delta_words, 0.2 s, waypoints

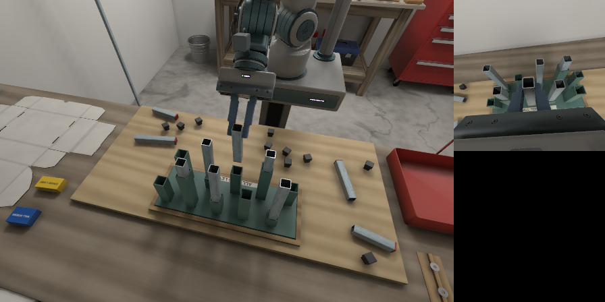R 21 318 312, -17 68 -71, -97 2 25, 19. Base. Camera 559, -1 77 63, 100 1 0

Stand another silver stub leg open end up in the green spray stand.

R right 1 down 13 near 12 tipnear 5 ccw 1 tipleft 2 close 19 B500500500
